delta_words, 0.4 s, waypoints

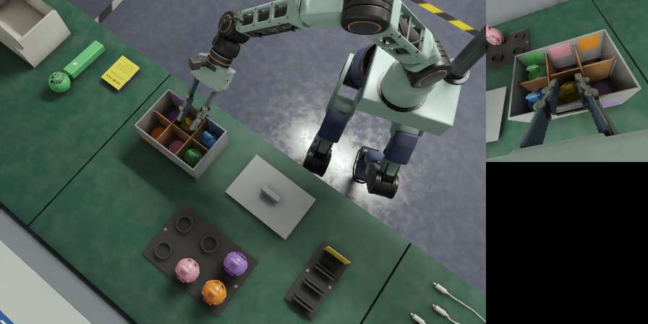R -153 993 459, -48 64 -60, -78 0 62, 34. Base. Camera 1083, 0 95 31, 100 0 0

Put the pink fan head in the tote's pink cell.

R up 34 near 12 B500500500
